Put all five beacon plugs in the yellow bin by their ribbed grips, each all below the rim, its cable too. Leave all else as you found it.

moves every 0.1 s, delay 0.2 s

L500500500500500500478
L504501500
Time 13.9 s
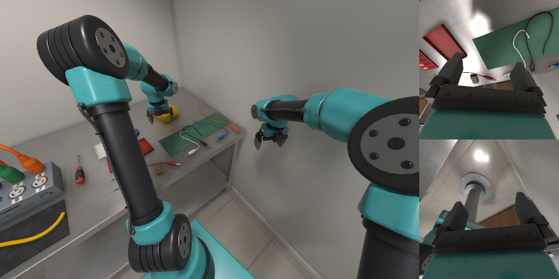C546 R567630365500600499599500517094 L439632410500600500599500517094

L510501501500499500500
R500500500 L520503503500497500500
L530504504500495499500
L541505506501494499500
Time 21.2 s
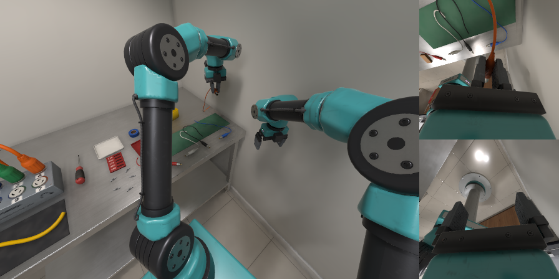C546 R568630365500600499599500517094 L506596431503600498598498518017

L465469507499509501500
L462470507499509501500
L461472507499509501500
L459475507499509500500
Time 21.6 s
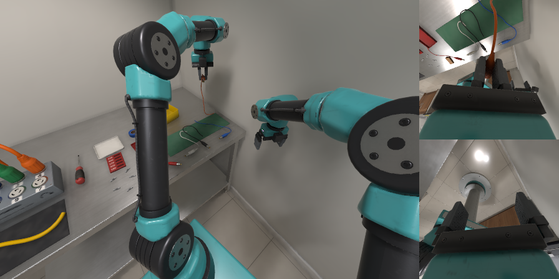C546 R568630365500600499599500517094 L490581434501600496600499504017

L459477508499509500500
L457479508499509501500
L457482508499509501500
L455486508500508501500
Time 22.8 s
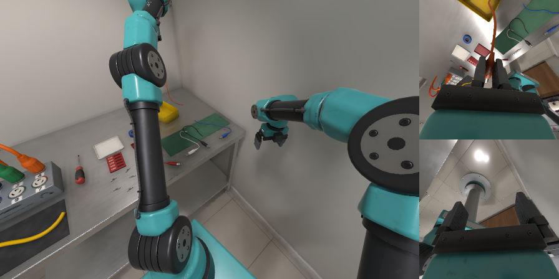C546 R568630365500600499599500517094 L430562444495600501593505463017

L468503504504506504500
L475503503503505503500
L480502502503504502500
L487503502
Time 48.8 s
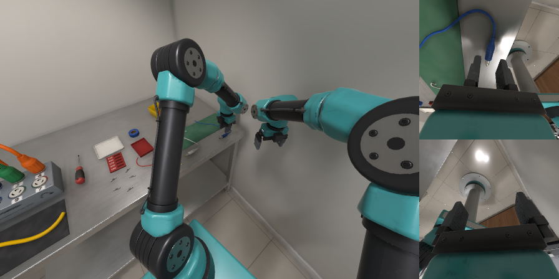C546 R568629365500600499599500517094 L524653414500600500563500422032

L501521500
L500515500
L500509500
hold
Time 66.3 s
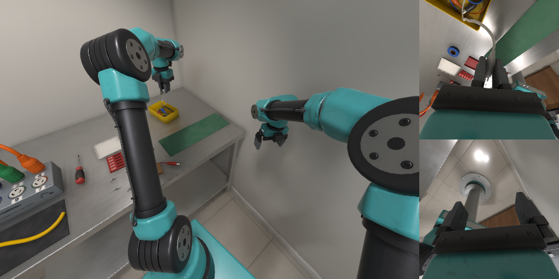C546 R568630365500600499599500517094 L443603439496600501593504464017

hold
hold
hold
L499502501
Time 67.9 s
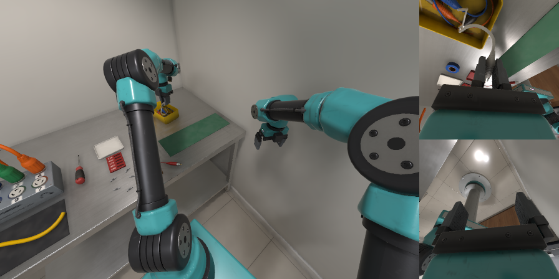C546 R568630365500600499599500517094 L437631447503600494592495460017

L491530519498489499500
L491528518497487500500
L493527516497485500500
L496522514497483500500
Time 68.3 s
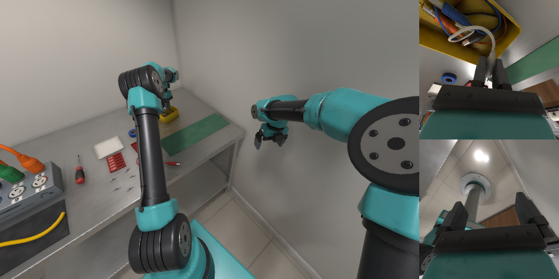C546 R568630365500600499599500517094 L433645455505599491596492474017

L498517512497482500500
L500513508497484501500
L501509505497486501500
L502505503498490501500
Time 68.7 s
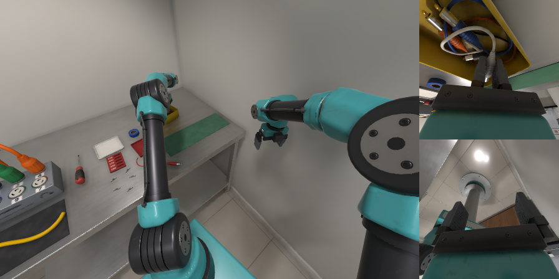C546 R568630365500600499599500517094 L431654461508599487600492500017

L502503501499494500500
hold
L500500500500499500500
hold
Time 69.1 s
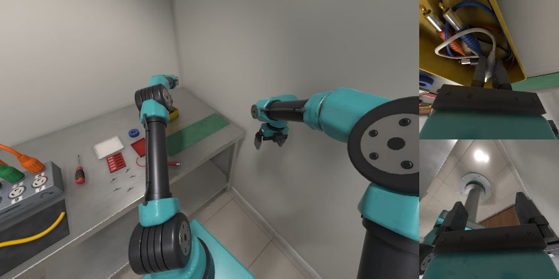C546 R568630365500600499599500517094 L432656462509599486599493514017

hold
hold
L500500500500500500513
hold
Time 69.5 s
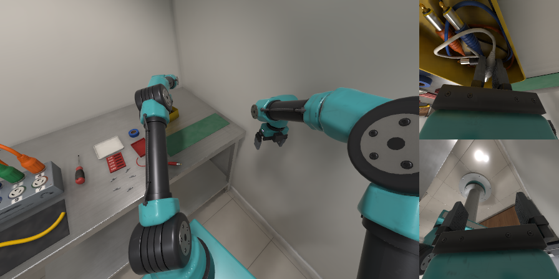C546 R568630365500600499599500517094 L432656462509599486599493514017

hold
hold
hold
L500496499
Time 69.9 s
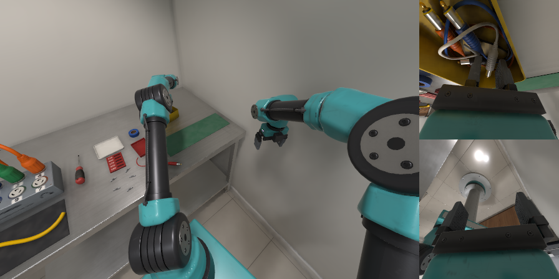C546 R568630365500600499599500517094 L432656462509599486599493514030

L500491497
L501485491500498500500
L503480483500495500503
L505475473500491500500
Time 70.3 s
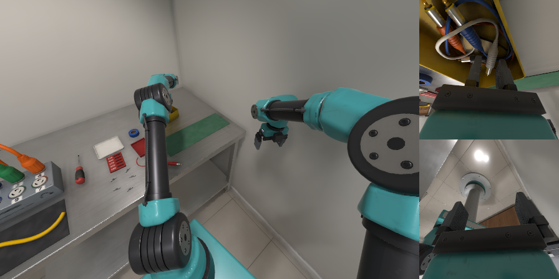C546 R568630365500600499599500517094 L432653461509599486599493515030

L507476465500488501500
L508479460499485501500
L509484457499483500500
L509488454499482500500
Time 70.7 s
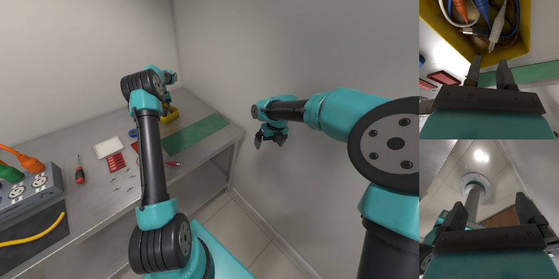C546 R568630365500600499599500517094 L435643448510599488595494529033

L509490454499482500500
L509492454499482500500
L509494455499482500500
L509496454499482500500
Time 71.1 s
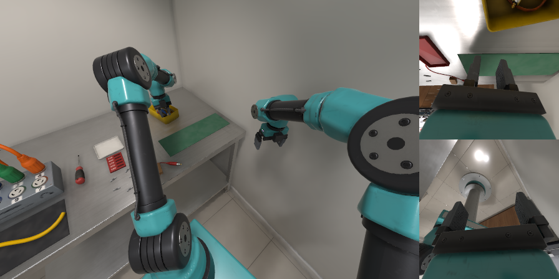C546 R568630365500600499599500517094 L439638428513599490584495554033

L509497453499482500500
L509498453498482500500
L510499454498482499500
L510501453499482499500
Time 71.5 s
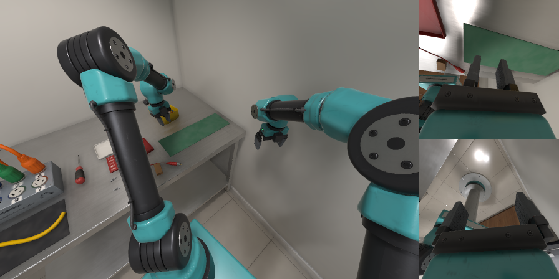C546 R568630365500600499599500517094 L443636407515599493565496575033

L509502454499483499500
L509504454498483499500
L510507454498482499500
L510512458498483499500
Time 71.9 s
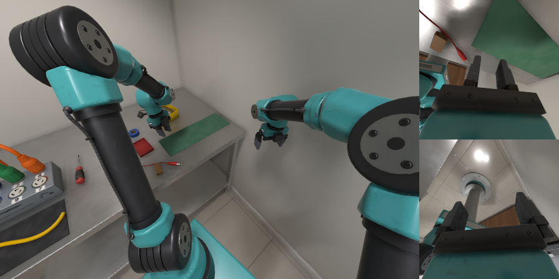C546 R568630365500600499599500517094 L447637387518598496542496591033

L510516461498484499500
L509518469498486499500
L508517477498490499500
L506514486499494499500
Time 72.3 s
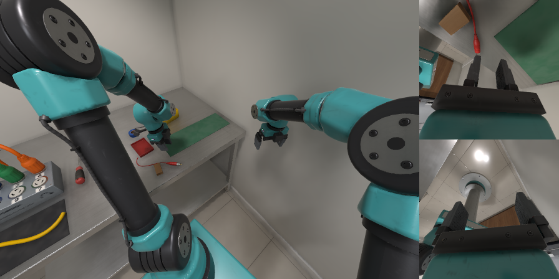C546 R568630365500600499599500517094 L451643369520598498518499598033

L503510494500497500500
L501506498
L501502499
hold
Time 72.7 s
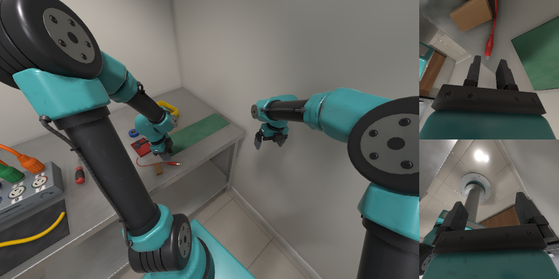C546 R568630365500600499599500517094 L454648363521598498509500600033

hold
L500501500
L501505500499500498500
L503511500499500497500
L504519500500500496500
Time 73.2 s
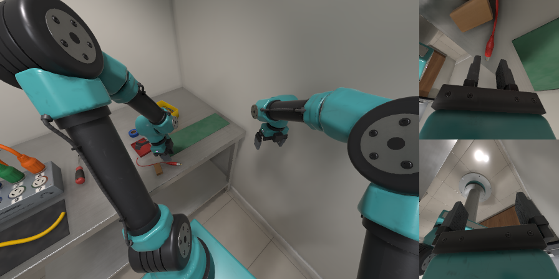C546 R568630365500600499599500517094 L454649363521598498510500600033

L506524500500500496500
L506524500499500497500
L506520499
L504515499500500499500
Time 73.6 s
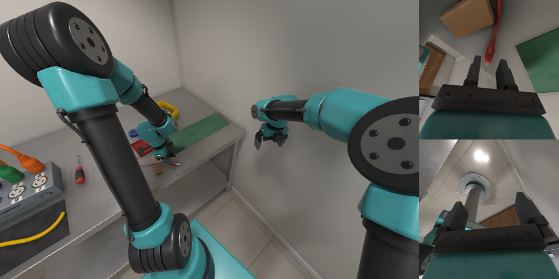C546 R567630365500600499599500517094 L456658363526596497510500600033

L502508500
L501503500
hold
hold
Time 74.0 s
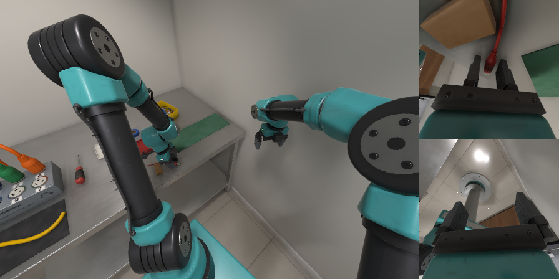C546 R568630365500600499599500517094 L457663363528596497510500600033

L500500500500500500468
hold
hold
hold
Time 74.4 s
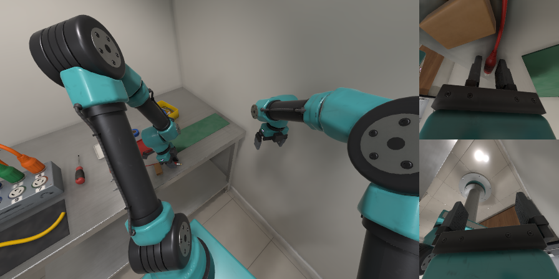C546 R568630365500600499599500517094 L458663363528596497510500600020

hold
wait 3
L499495500500501500500
L498488499500502500500
L497478497500504499500
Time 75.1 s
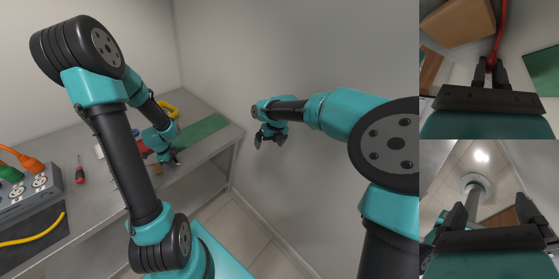C546 R568630365500600499599500517094 L458663363528596497510501600017

L496469496500506499500
L494460497500510498500
L492454499500513497500
L490452503500515497500
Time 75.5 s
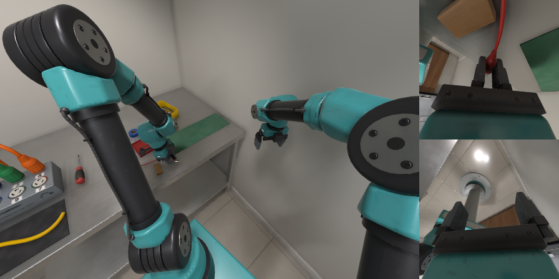C546 R568630365500600499599500517094 L456652362528596495517500598017

L489454508500515497500
L490457517500515496500
L490460525500515496500
L491467533500515496500
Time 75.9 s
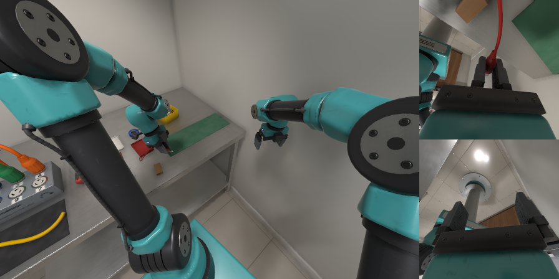C546 R568630365500600499599500517094 L452631364531594489538498592017

L492474539500515495500
L493480544500515495500
L494484547501515495500
L495490548501515495500
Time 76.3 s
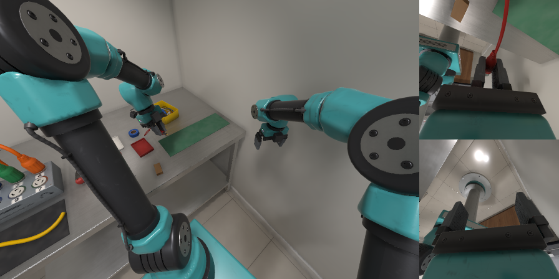C546 R568629365500600499599500517094 L448617379534592482558494581017

L495494549501514495500
L495496550501514494500
L495498551501514494500
L495500550501514494500
